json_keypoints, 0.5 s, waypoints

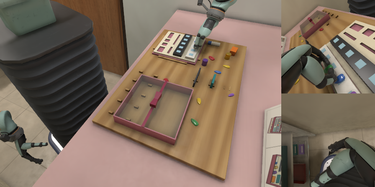R 135 -235 552, 67 57 -47, -5 -60 -80, 81, tips 13 -10 103, 18 89 104, 3 90 105. L 392 443 841, -20 2 -98, -26 96 7, 4, tips 15 -27 91, 16 -49 91, 5 -38 53. Base. Camera 661 -176 1255, -47 48 -74, 74 68 -2
{"right": {"points": [54.9, -304.0, 608.2, 138.1, -205.2, 591.8, 132.9, -265.5, 511.4], "thumb": [12.7, -10.5, 103.3], "index": [17.8, 89.1, 104.2], "middle": [3.4, 89.7, 105.3]}, "left": {"points": [415.2, 440.7, 959.0, 388.5, 454.3, 842.2, 394.9, 430.8, 840.5], "thumb": [15.0, -26.5, 90.5], "index": [15.6, -49.1, 91.4], "middle": [5.5, -37.9, 52.7]}, "base": [0.0, 0.0, 0.000]}

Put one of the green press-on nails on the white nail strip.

{"right": {"points": [54.8, -304.1, 608.2, 138.0, -205.4, 591.8, 132.8, -265.6, 511.4], "thumb": [12.6, -10.3, 103.3], "index": [17.8, 89.0, 104.3], "middle": [3.4, 89.6, 105.3]}, "left": {"points": [406.5, 432.5, 958.3, 380.7, 447.0, 841.6, 384.7, 427.1, 840.0], "thumb": [15.3, -31.5, 88.5], "index": [16.2, -45.1, 89.3]}, "base": [0.6, -0.8, -0.001]}
